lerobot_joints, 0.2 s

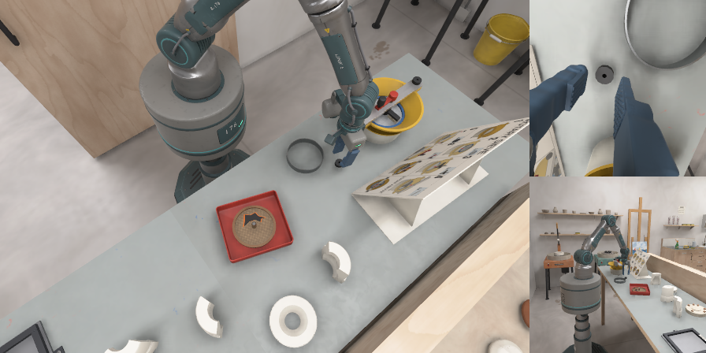R joints -10 37 112 0 31 -46, 529 87 56, 0 0 -100, -83 56 0, 38. Torso joints 258. Base. Camera 641 -478 928, -26 36 -90, 81 58 0
{"j1.pos": -9.9, "j2.pos": 36.9, "j3.pos": 111.7, "j4.pos": 0.0, "j5.pos": 31.4, "j6.pos": -45.8, "grip.pos": 42, "t1.pos": 258.2, "forward.pos": 0.0, "left.pos": 0.0, "turn_left.pos": 0.0}

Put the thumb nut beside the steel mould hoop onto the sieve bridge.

{"j1.pos": -9.7, "j2.pos": 39.0, "j3.pos": 111.3, "j4.pos": 0.0, "j5.pos": 29.7, "j6.pos": -45.9, "grip.pos": 42, "t1.pos": 258.2, "forward.pos": 0.1, "left.pos": 0.1, "turn_left.pos": 0.0}
